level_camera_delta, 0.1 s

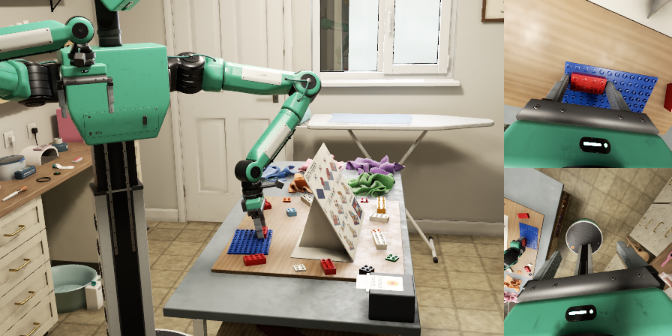R -443 256 1521, 0 100 0, -92 0 -39, 110. L 8 727 1812, 18 98 -3, -12 0 -99, 73. Base. Camera 1604, -1 27 96, 100 3 0

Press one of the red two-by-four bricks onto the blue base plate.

R500500500500500500500 L500500500500500500501 B500500500
